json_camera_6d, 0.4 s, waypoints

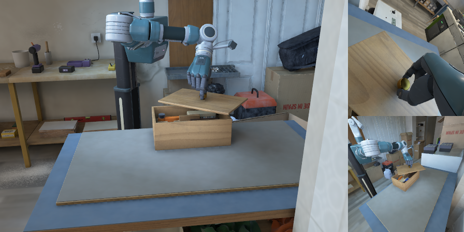R 106 -78 1195, 1 93 37, -30 35 -89, 13, tips 15 26 125, 15 63 126, 6 45 63, -10 42 56, -22 42 51. Base. Camera 557, -2 -93 -36
{"arm": {"position": [0.106, -0.078, 1.195], "rotation": [0.953, 0.102, -0.286, -0.304, 0.352, -0.885], "gripper": 0.013, "thumb": [0.015, 0.026, 0.125], "index": [0.015, 0.063, 0.126], "middle": [0.006, 0.045, 0.063], "ring": [-0.010, 0.042, 0.056], "little": [-0.022, 0.042, 0.051]}, "base": [0.000, 0.000, 0.000]}

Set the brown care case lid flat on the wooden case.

{"arm": {"position": [0.081, -0.075, 1.205], "rotation": [1.000, -0.011, 0.011, 0.014, 0.362, -0.932], "gripper": 0.000, "thumb": [0.017, 0.046, 0.119], "index": [0.018, 0.043, 0.119], "middle": [0.006, 0.045, 0.063], "ring": [-0.010, 0.042, 0.056], "little": [-0.021, 0.041, 0.052]}, "base": [0.000, 0.000, 0.000]}
